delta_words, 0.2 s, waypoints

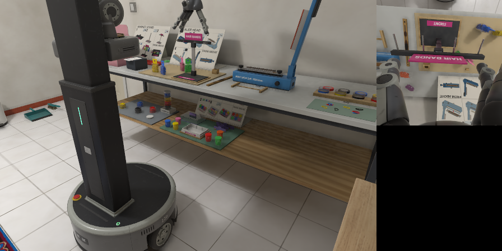R 28 137 1598, -1 100 -2, -78 0 62, 152, tips 0 -93 176, 30 123 158, 0 91 178, -30 122 160. Base. Camera 1211, -1 43 90, 100 2 0

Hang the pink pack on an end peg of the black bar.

R up 7 away 1 tipaway 0t500500500i500501499m500500500r500504497 B500500500
